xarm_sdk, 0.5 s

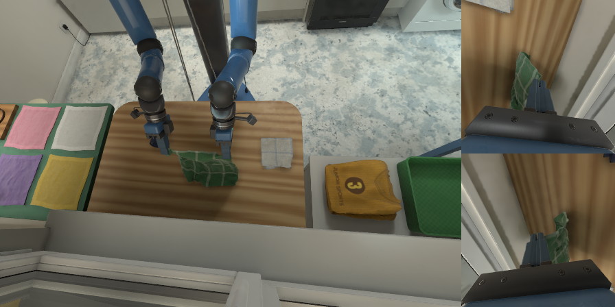R 588 -61 354, 61 0 -79, -79 6 -61, 2. L 592 162 343, 53 -2 -85, 85 5 52, 2. Base. Camera 812 276 1028, -31 -14 -94, -8 99 -12
right.set_servo_cartesian([588.4, -60.9, 353.9, -142.7, 2.2, -92.5])
right.set_gripper_position(17)
left.set_servo_cartesian([592.3, 161.8, 343.2, 148.3, 2.6, 91.8])
left.set_gripper_position(18)
base.move(0.0, 0.0, 0.0)

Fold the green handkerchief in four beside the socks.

right.set_servo_cartesian([538.0, -61.7, 309.5, -144.8, 0.5, -92.2])
right.set_gripper_position(42)
left.set_servo_cartesian([544.5, 161.6, 300.0, 153.2, 2.2, 91.3])
left.set_gripper_position(28)
base.move(0.1, 0.2, 0.0)
